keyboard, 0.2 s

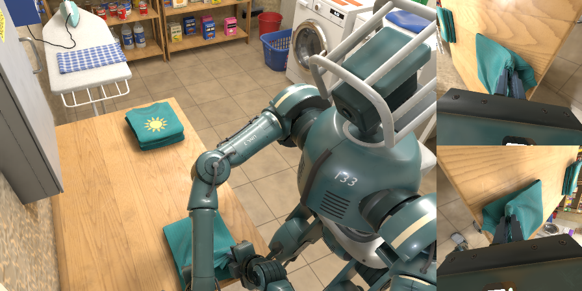R -73 879 433, -18 71 68, -28 -70 65, 9. L 36 879 485, -37 70 61, 30 71 -64, 9. Base. Camera 928, 0 68 74, 100 0 0

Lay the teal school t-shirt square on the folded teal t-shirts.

R> z9 L> z10
